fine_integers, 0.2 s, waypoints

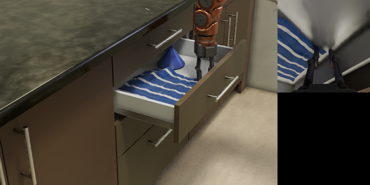R 320 520 29, -7 -2 -100, 18 -98 0, 30. Camera -1191 815 779, 88 -3 -47, -4 -100 -2
32010,52026,2930,31158,2874,-1086,3009

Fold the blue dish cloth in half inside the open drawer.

31614,52766,1414,31214,3129,-1001,1045
